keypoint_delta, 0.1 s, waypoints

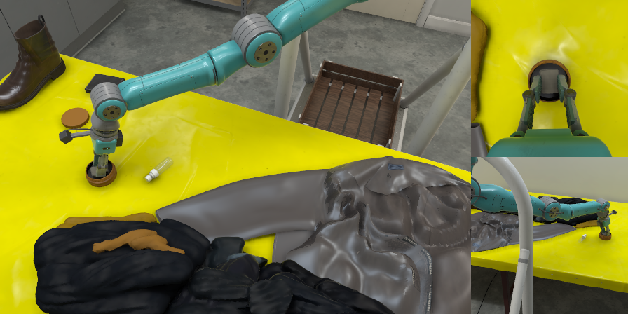R -372 855 646, -31 94 -13, -40 0 92, 29. Camera 894, 1 78 63, 100 -1 0

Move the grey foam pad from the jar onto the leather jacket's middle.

R500498501498499502502500494
